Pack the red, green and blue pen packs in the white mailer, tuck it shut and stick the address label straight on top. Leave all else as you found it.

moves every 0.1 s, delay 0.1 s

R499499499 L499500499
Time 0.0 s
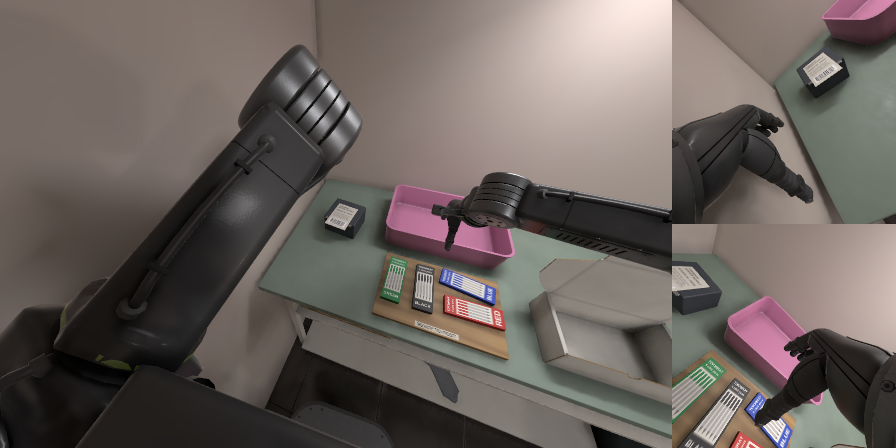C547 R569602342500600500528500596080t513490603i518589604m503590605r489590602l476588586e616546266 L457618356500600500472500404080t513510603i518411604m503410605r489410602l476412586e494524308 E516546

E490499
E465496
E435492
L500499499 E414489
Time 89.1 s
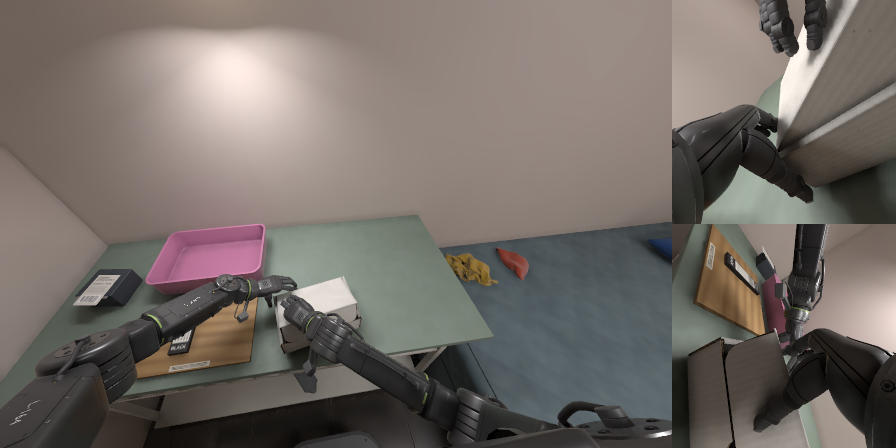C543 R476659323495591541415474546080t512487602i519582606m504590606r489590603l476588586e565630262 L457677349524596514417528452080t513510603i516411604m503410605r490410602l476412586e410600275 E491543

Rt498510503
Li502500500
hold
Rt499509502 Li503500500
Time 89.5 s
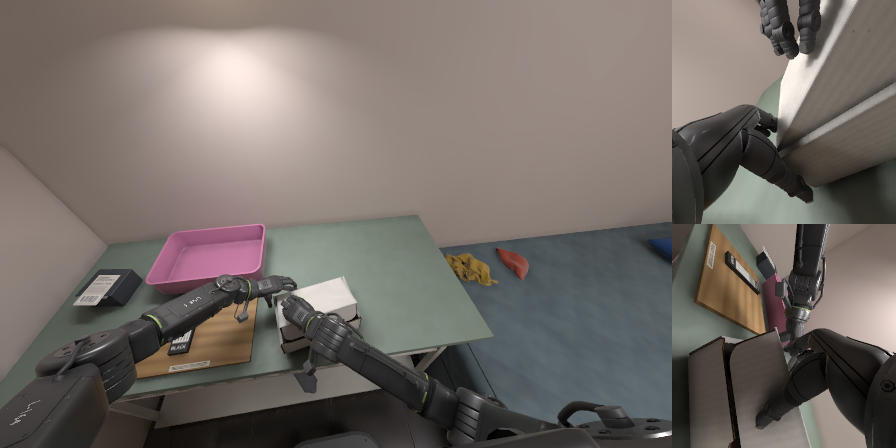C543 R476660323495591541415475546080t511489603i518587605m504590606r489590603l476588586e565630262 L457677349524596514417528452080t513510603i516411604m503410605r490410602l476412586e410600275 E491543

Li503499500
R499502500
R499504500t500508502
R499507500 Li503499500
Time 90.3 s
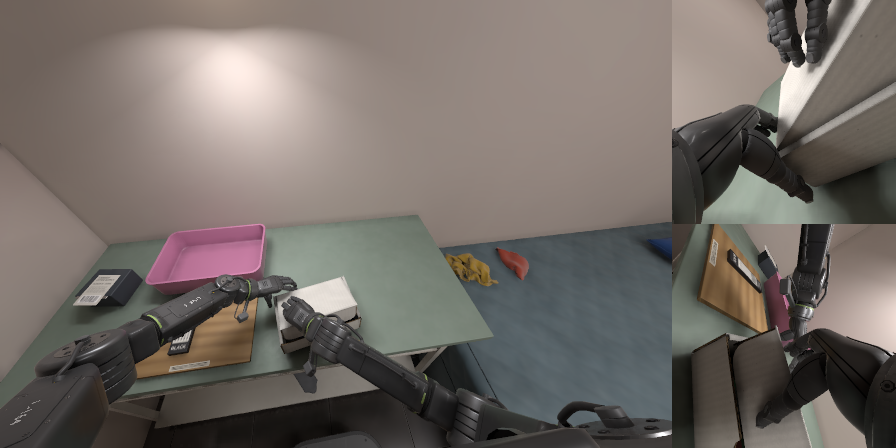C543 R476663323495591541415475546080t512489603i518587605m504590606r489590603l476588586e565630261 L457677349524596514417528451080t513510603i517410604m503410605r490410602l476412586e410600275 E491543

R501505497500500501500i500502499
R501504497497501502500t501508502
R501503496494501504500i500502499
R501502496491502506500 L501499500
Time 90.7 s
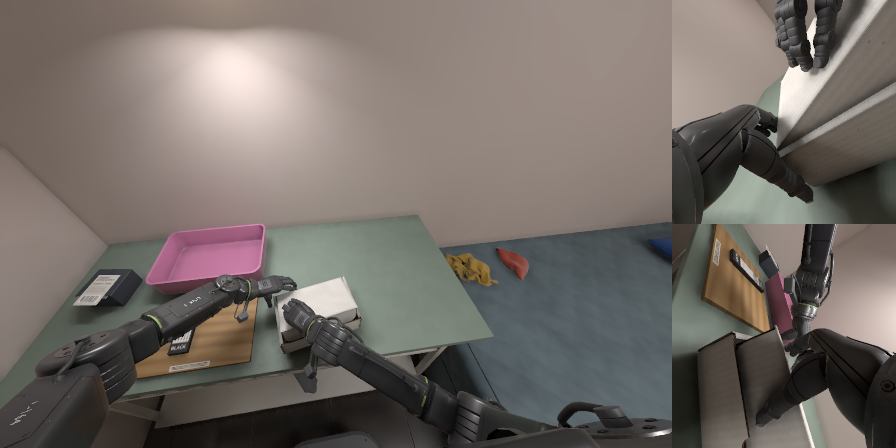C543 R476664322494592539415475547080t512490604i517588604m504590606r489590603l476588586e565630260 L457677349524596514417528451080t513510603i518411604m503410605r490410602l476412586e410600275 E491543

R501501496491502506500t501507502 L501499502
R500501496494502504500i502501500 L500499503
R500500497497501502500t501504502 L500499504
Li499500500
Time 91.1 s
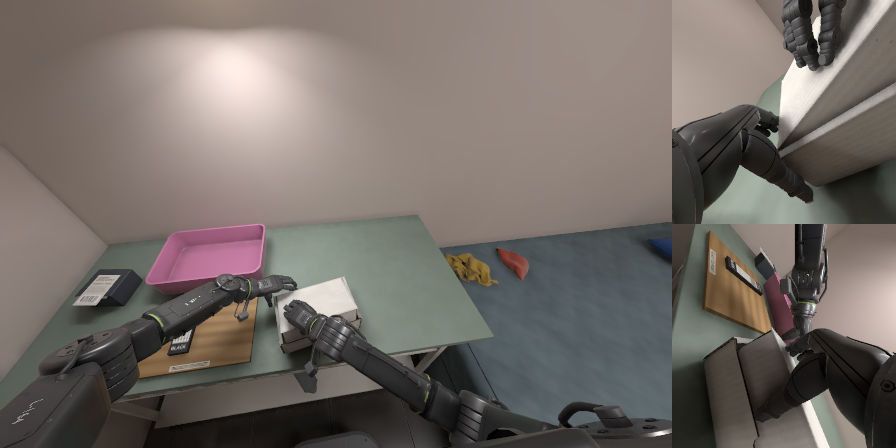C543 R476665321490595531418475551080t513494605i516590604m504590606r489590603l476588586e566630260 L457677350524596514417528452080t513510603i520411604m503410605r490410602l476412586e411600276 E491543

Rt500501500i503499500 Li498500500
Rt500499500i502498501 L500499499
Rt500498500i502498501 L500499499
Rt500497500
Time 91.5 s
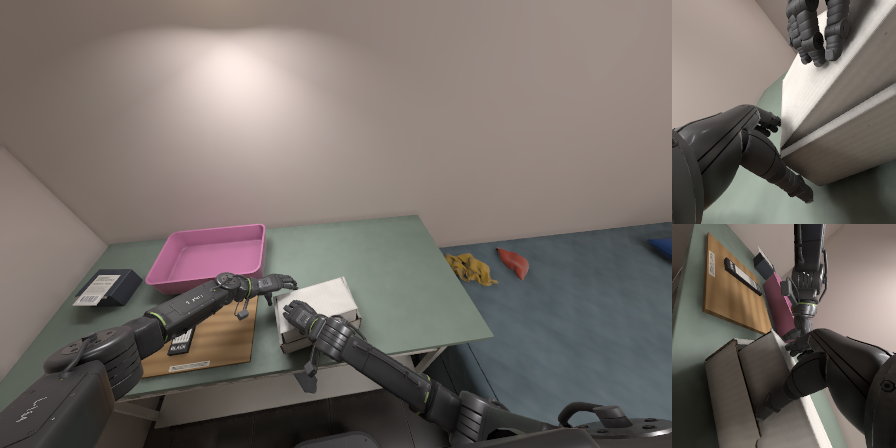C543 R476665321489595530418474552080t513494605i517590604m504590606r489590603l476588586e566630260 L457677351524596514417528452080t513510603i518410604m503410605r490410602l476412586e412600276 E491543

R500501498500500500500t499497499 L500497499t500498501i499506501m500503500r500504500l500502501
R500501497499504501500t499497499i502498501 L497487498500499500500t500492501i499512501m500509500r500509500l500506503
R499501495499508502500 L493474498501498500500t500488501i500515501m500512500r500513500l500508504
R498501493499511503500i502497501 L488460497502497499500t500489501i500512500m500512500r500513500
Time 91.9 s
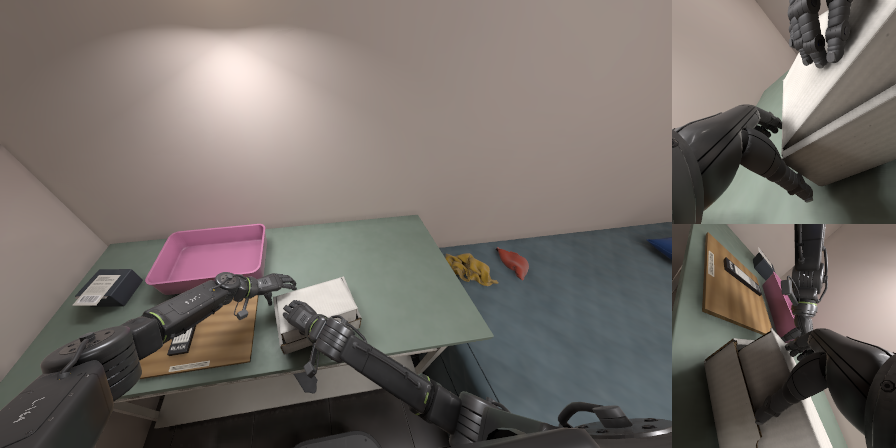C543 R476665320489595530420474554080t513491604i518591604m504590606r489590603l476588586e564630257 L456675351524596514417528451076t513507604i517420605m503416605r490417602l476416588e408598275 E491543

R498503492499511503500 L484452496502496499500i500512500m500512500r500513500l501506503
R499509492499508502500t500499500 L479450493504494497500t500496499i500506500m500512500r500512500l501509502
R501516494500504501500i501496502 L474454491506490496500t500497498i500505500m500510500r500505500l500509502
R502519495 L471464490508487495500t500493499i500504500m500505500r500504500l500507501
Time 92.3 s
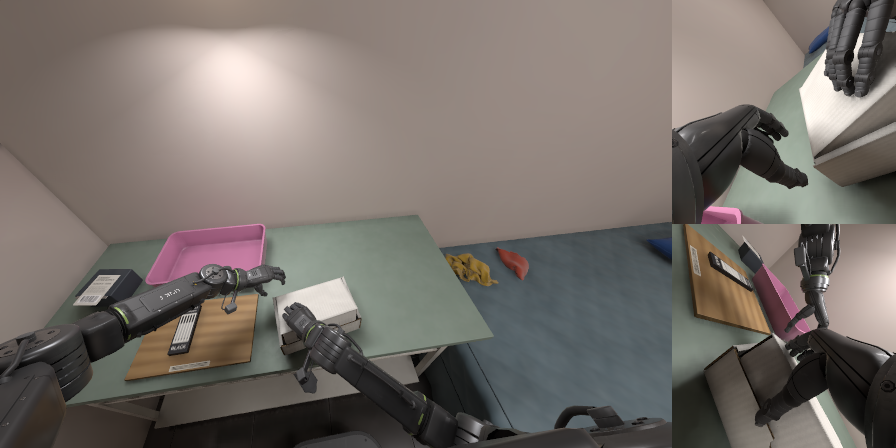C543 R476666319489595530428472563080t512490603i518591603m504590606r489590603l476588586e561632251 L450659350524595520421531448051t513496605i518433605m503432605r490433602l477426592e395588269 E491543

R502518496i501495502 L469473489509484494500t500490500i500503500m500503500l500505500
R502514497 L470482489510483493500t500497500i500503500m500502500l500504500
R502509498 L470488488511483493500t500499500i500501500m500501500l500500499
R502494499499498500500 L470492488511483494500t500500499l500501500
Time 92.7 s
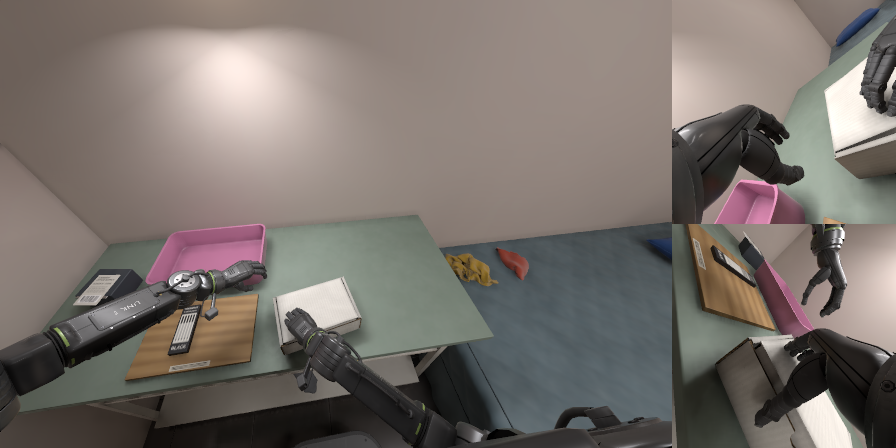C543 R476672318489595531428471563080t513489603i518589604m504590606r489590603l476588586e561632249 L440650347526590535434543438040t513489605i518436605m503436605r490435602l477433592e387588255 E491543

R503478500499495501500i500496501 L470494488511482494500t500494500i500503500m500501500
R507464506498491502500i500497501 L470495488511482494500t500498500i500499500m500499500
R514460513498488502500i499502499 L470495489511482494500t500498500i500499500
R525468524497485503500i499503499 L470495489511482494500m500499500
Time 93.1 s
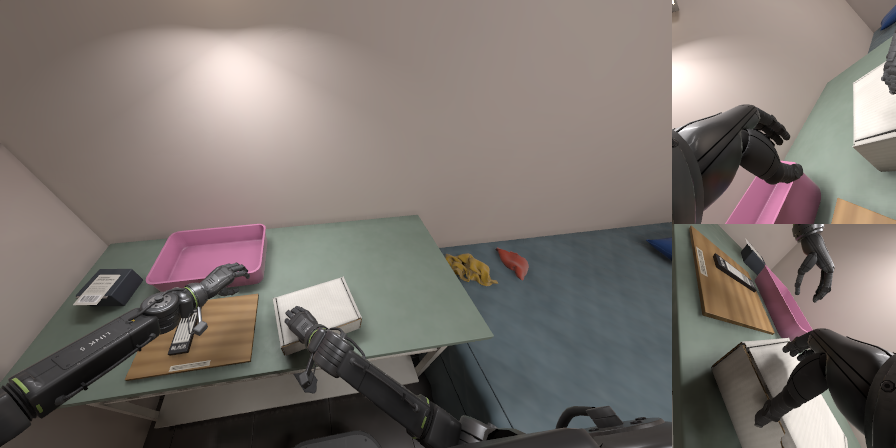C543 R477664319486595529424471559080t513489603i519586605m504590606r489590603l476588586e567630257 L429647343524583551452556432036t513486604i518437605m503436605r490435602l477434592e387596239 E491543

R534481533496483503500i499503499 L470495489511481494500
R541491539496482504500 L469495488511481494500
R544494542496483504500 L468496488511481494500
R545495543496483504500 L468497488511481494500
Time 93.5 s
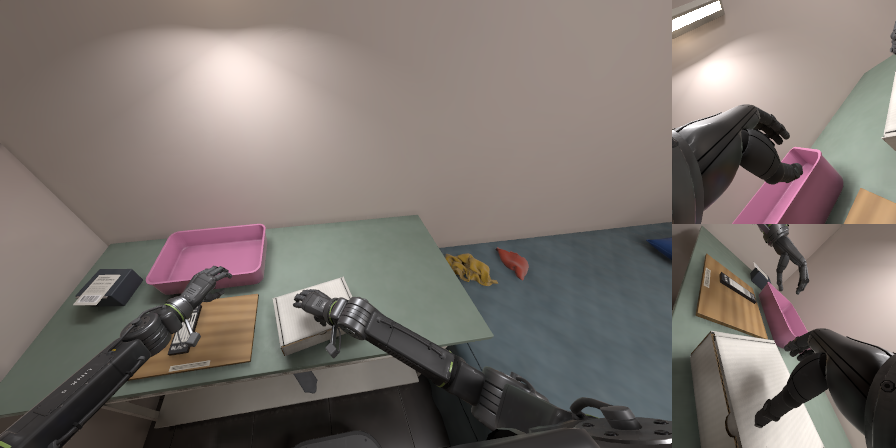C543 R487658329478595521415471543080t513489603i517589604m504590606r489590603l476588586e584619276 L419644340517574566471567432037t513485604i518436605m503435605r490435602l477434592e394608224 E491543

R545495544496484504500 L467499489511481494500
R546496546496484503500 L466506496510481495500
R545495545497485503500 L465514503509482495500
R538495539498487504500 L470520510507486496500
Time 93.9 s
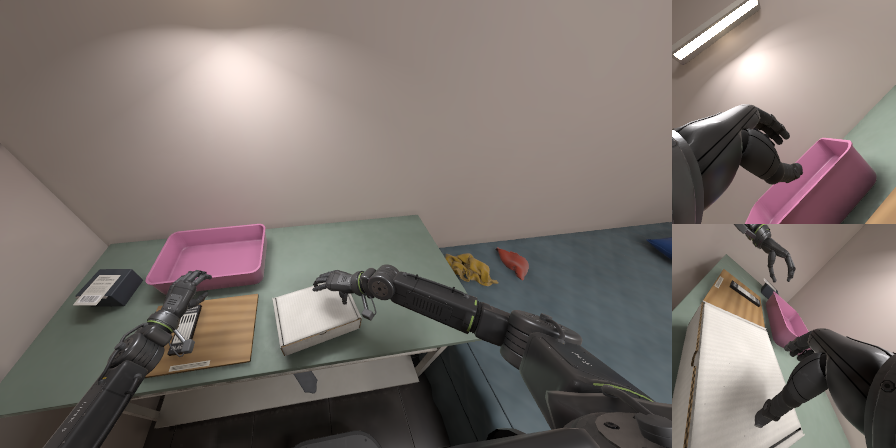C543 R502657344471595511409469526080t513489603i517589604m504590606r489590603l476588586e592603291 L406643339506564577490577437037t513485604i518436605m503435605r490435602l477434592e408619219 E491543

R529495529498489504500 L476521512505490497500e536522522
R517497517499493503500 L486515508503494499500e524513518
Le513507510
hold
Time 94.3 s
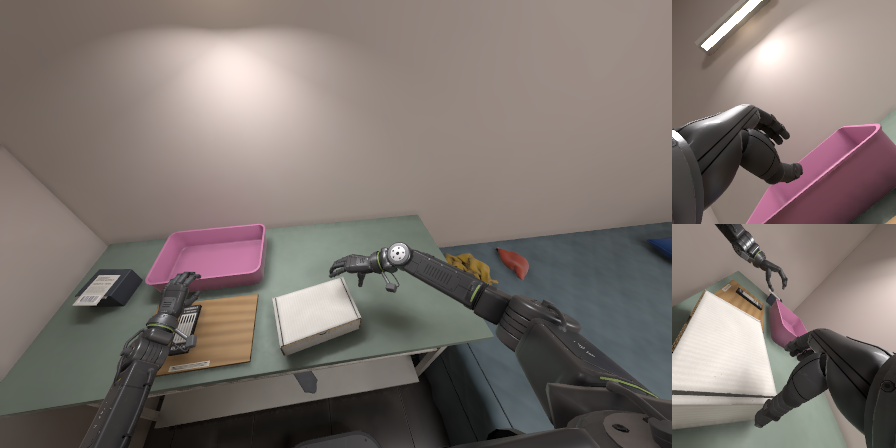C544 R511656353466594505407466516080t513489603i517589604m504590606r489590603l476588586e590603292 L399649342500559581499581441037t513485604i518436605m503435605r490435602l477434592e417625224 E491543

L500501498
hold
hold
B500505500
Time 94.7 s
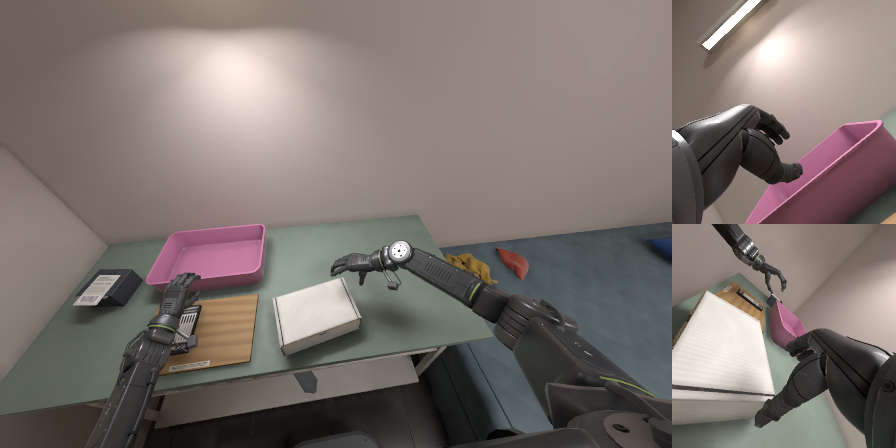C543 R512656354466594505407466516080t513489603i517589604m504590606r489590603l476588586e590603293 L398650342499559581500581441037t513485604i518436605m503435605r490435602l477434592e418625225 E491543

B500513500
B501523500
B501531500
B502540500
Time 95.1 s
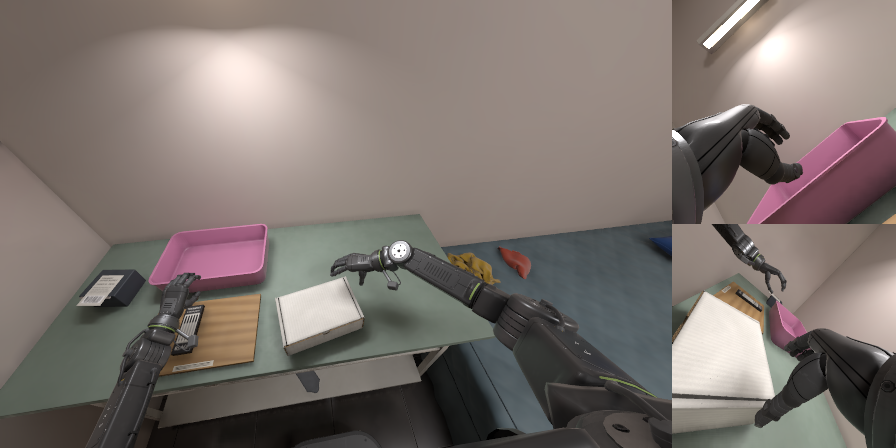C543 R511656354466594505407465516080t513489603i517589604m504590606r489590603l476588586e586603292 L397649342499559581500581441037t513485604i518436605m503435605r490435602l477434592e414625224 E491543

B502548500
B502554500
B502559500
B502563500
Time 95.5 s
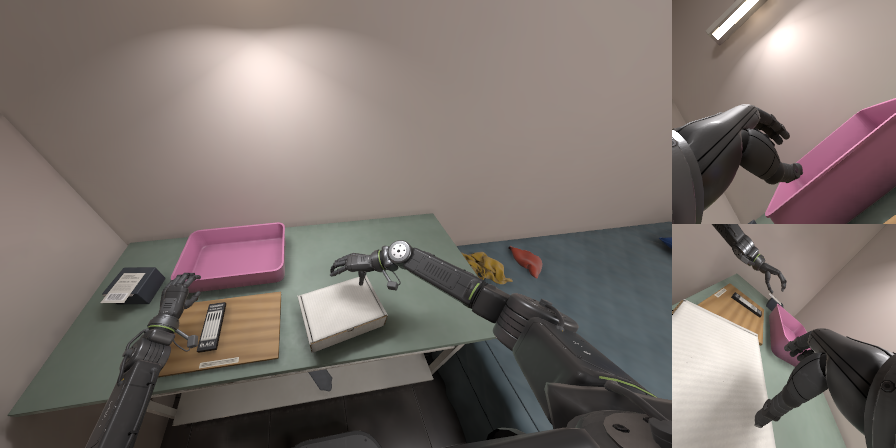C543 R511656354466594505407466516080t513489603i517589604m504590606r489590603l476588586e586603292 L398650342499559581500581441037t513485604i518436605m503435605r490435602l477434592e414625224 E491543

B502566500
B502567501
B502567501
B502566500
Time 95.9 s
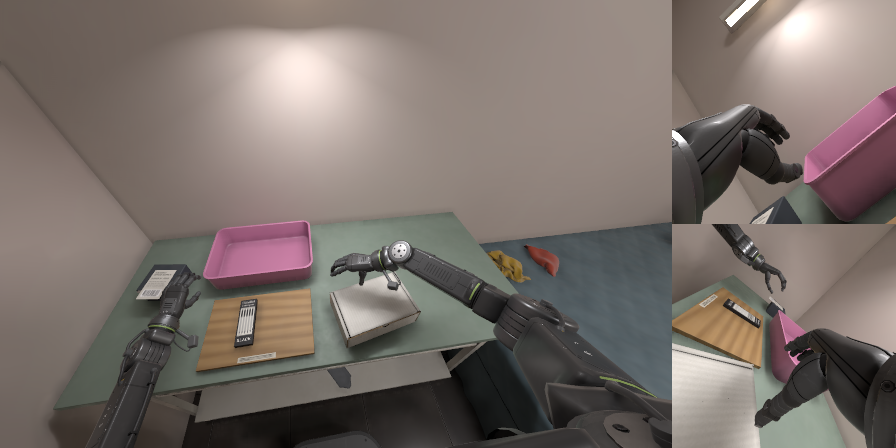C543 R512656354466594505407466516080t513489603i517589604m504590606r489590603l476588586e587603292 L398650342499559581500581441037t513485604i518436605m503435605r490435602l477434592e414625224 E491543

B502563500
B502558500
B502553500
B502546500
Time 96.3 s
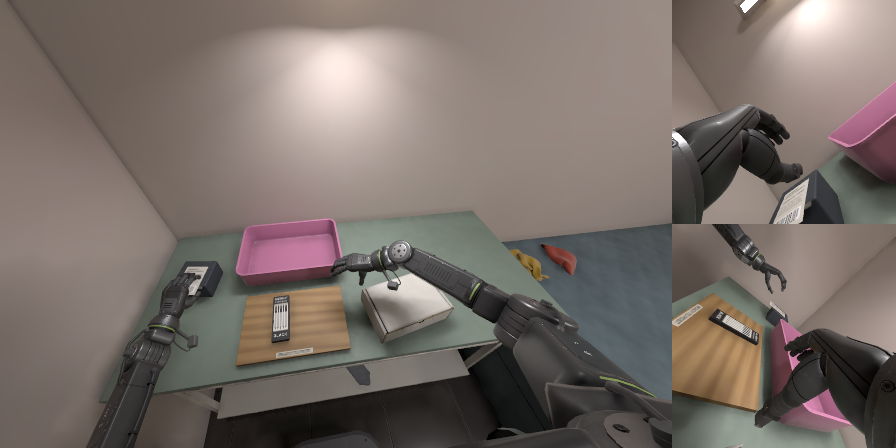C543 R512656354467594505407466516080t513489603i517589604m504590606r489590603l476588586e588603292 L399650342499559581500581441037t513485604i518436605m503435605r490435602l477434592e416625225 E491543

B502538500
B501530500
B501521500
B500511500
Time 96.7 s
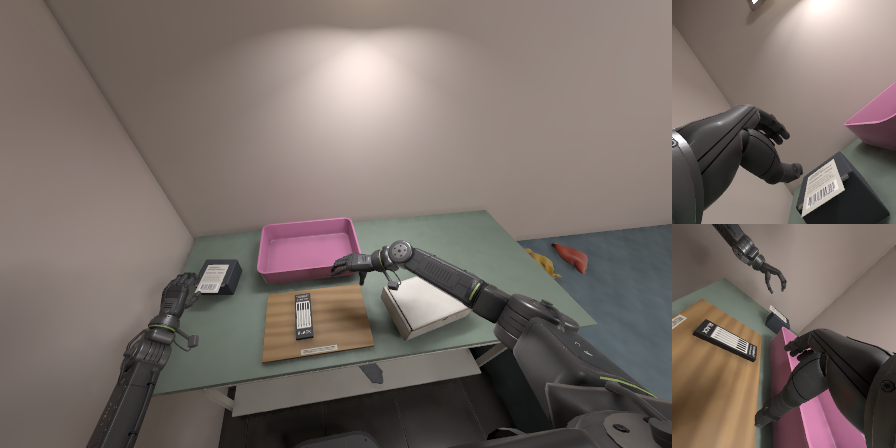C543 R512656354466594505407466516080t513489603i517589604m504590606r489590603l476588586e590603292 L399650342499559581500581441037t513485604i518436605m503435605r490435602l477434592e418625225 E491543

hold
hold
hold
hold
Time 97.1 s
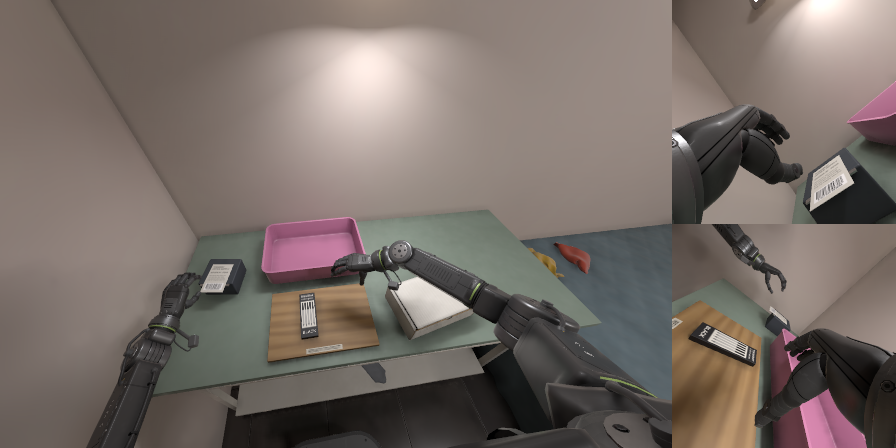C543 R512656354466594505407466516080t513489603i517589604m504590606r489590603l476588586e590603293 L399650342499559581500581441037t513485604i518436605m503435605r490435602l477434592e417625225 E491543

hold
L498510499
L499521500
L499532500
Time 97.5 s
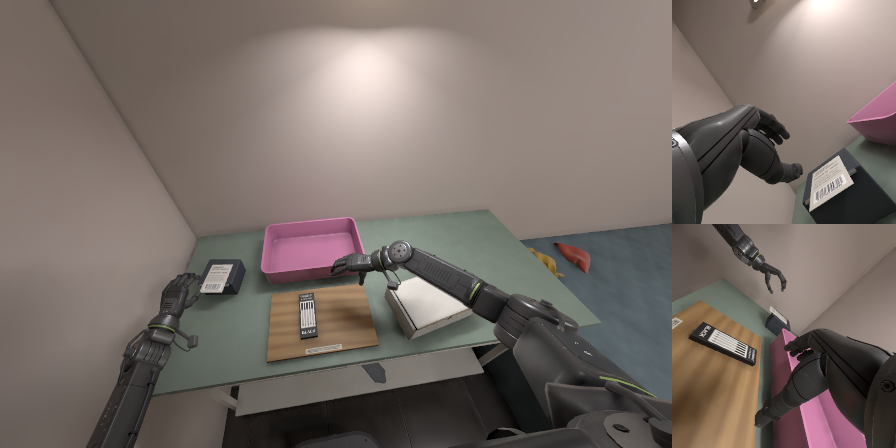C543 R512656354466594505407466516080t513489603i517589604m504590606r489590603l476588586e590603293 L398652342499559581500581441037t513485604i518436605m503435605r490435602l477434592e419626226 E491543

L499538501
L499536500500499499500
L499530500
L499518499
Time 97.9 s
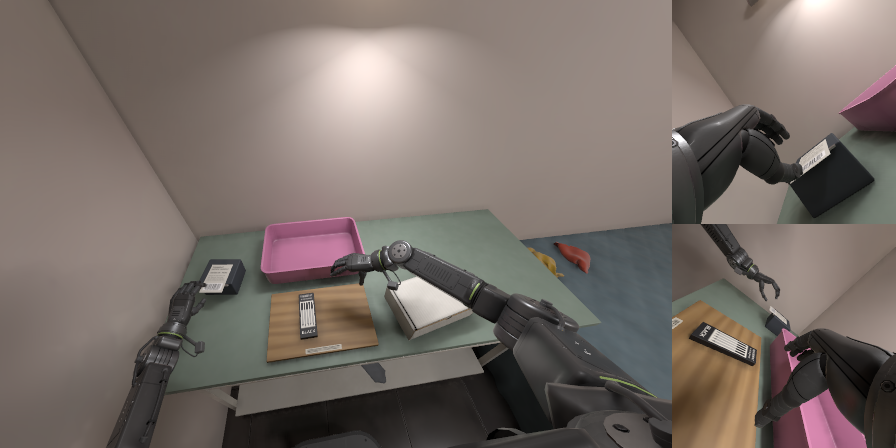C543 R512656354466594505407466516080t513489603i517589604m504590606r489590603l476588586e590603292 L398664343499558581500581442037t513485604i518436605m503435605r490435602l477434592e424628233 E491543

hold
hold
hold
Rt500503501i500497501m500497500r500498500l500498501 L500505507t500498500i500503500m500503500r500502500l500502500
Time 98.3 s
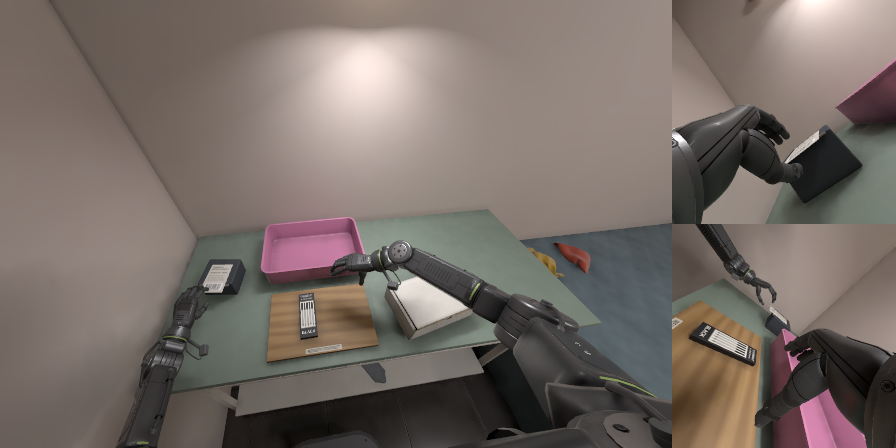C543 R512656354466594505407466516080t513489603i517589604m504590606r489590603l476588586e590603293 L397668343499559581501581441037t513485604i518436605m503435605r490435602l477434592e425628235 E491543

Rt500508501i500492501m500492499r500492500l500494503 L500510514t500495500i500505500m500505500r500505500l500504500
Rt500511501i500487501m500489500r500489500l500492504 L500511521i500505500m500505500l500504500
Rt500512500i500488500m500488500r500489499 L499509522t500496500i500505500m500505500r500505500l500504500
Rt500511500i500489500m500488500r500489500l500494503 L499505518t500496500i500506500m500505500r500504500l500504500
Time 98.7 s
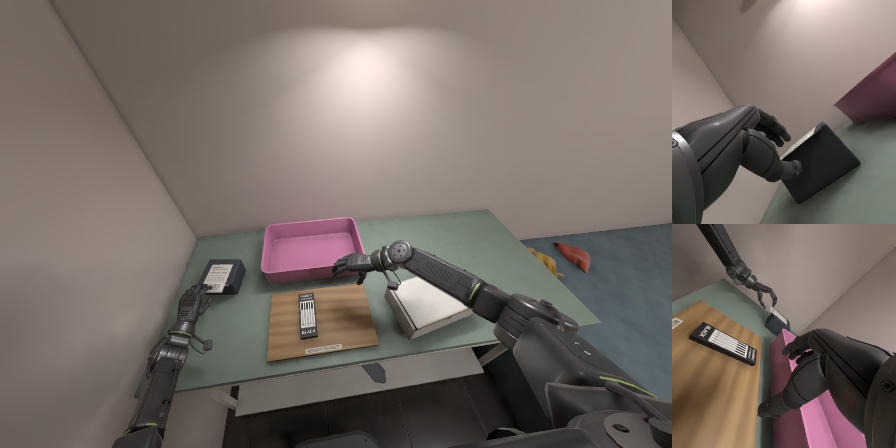C543 R512656354466594505407466516064t513501605i517576605m504578605r489578602l476580590e590603292 L397671349499558581501581442027t513481604i517442605m504441605r490440602l477438592e425626245 E491543

Rt500512500i500489500m500488500r500489500l501491502 L500501511i500506500m500505500r500504500l500504500
Rt500513500i500489500m500488500r500488500l501486502 L500499505t500496500i500506500m500505500r500504500l500505500
Rt500512500i500489500m500488500r500488500l500487500 Lt499496500i500506500m500505500r500504500l500505500
Rt500502500i500499500m500499500r500493500 Lt499496500i500506500m500505500r500504500l500505500
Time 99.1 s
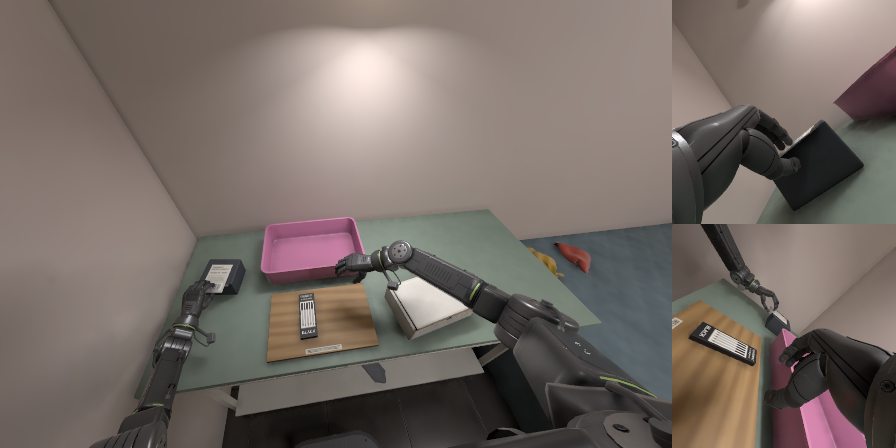C543 R512656354466594505407466516035t513515605i517563606m504563605r489564602l477566592e590603292 L397672352499559581501581441016t513477604i518449606m504447605r490445602l477444592e424624249 E491543

Rt501509498i500495499m500498499r500495500l500495500 Lt500496500i500503500m500505500r500504500l500506500
Rt500502500i500498500m500497500r500498500 Lt500496500i500501499m500506500r500504500l500506500
Rt500501500i500498500m500499500 Lt500496500i500500499m500501499r500504500l500506500
Rt500507499i500495499m500497500 Lt500496500m500500499r500504500l500506500
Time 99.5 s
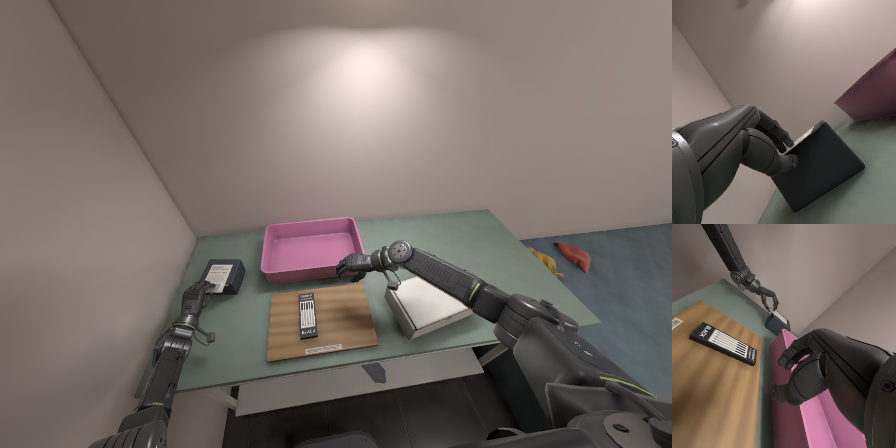C543 R512656354466594505407466516028t513519604i517560605m504560605r489559602l477561592e590603293 L397671353499558581501581442009t513472604i518451605m503450606r490450602l477451592e424624250 E491543

Rt500501500i500499500 Lt500496500r500505500l500505500
Rt500506499i500497499 Lt500496500r500505500
Rt499497501i500502501 L501499498t500496500r500499500
L500492496t500495500
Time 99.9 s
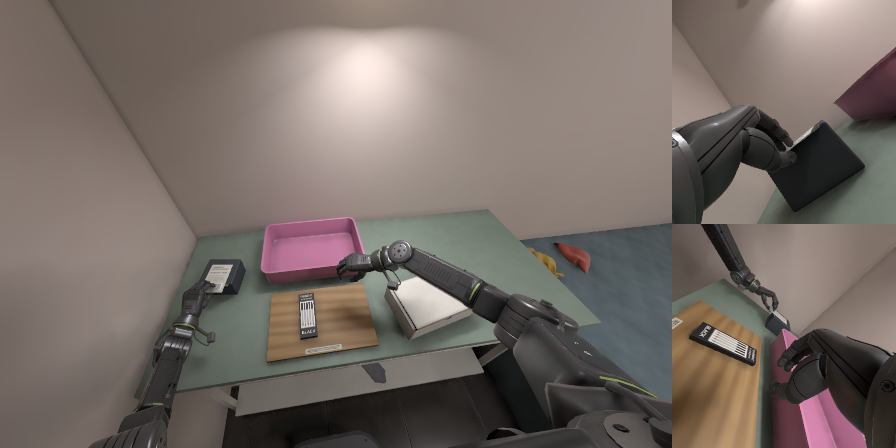C543 R512656354466594505407466516022t513524604i517557605m504559605r489559602l477561592e590603293 L397672352499559581501581441006t512468605i518450605m503450605r489453603l477456592e424624249 E491543

Rt500496501 L500483493t500496500r500502499l500498500
L500474489t501492497i500505499m500503499r500501499
L500468485t501491496i500506498m500504499l500500499
L500463481500500500500t501491496i500506498m500504499r500501500l500501500
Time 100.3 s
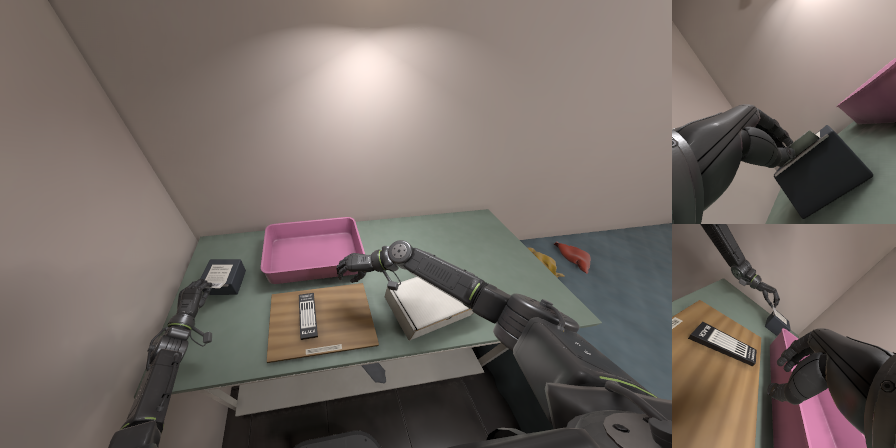C543 R512656354466594505407466516026t513520605i517559606m504559605r489559602l477561592e590603292 L397664349499559581501581441000t513461603i518453605m503452605r489453602l477455592e423626239 E491543

L501459479499500500500
L503453478496500500500t501494498i499504499
L509450480493499500500t500505502i500499501m500501501r500502500l500501500
L527458484493497500500t500503502i500503501m500503501r500504500
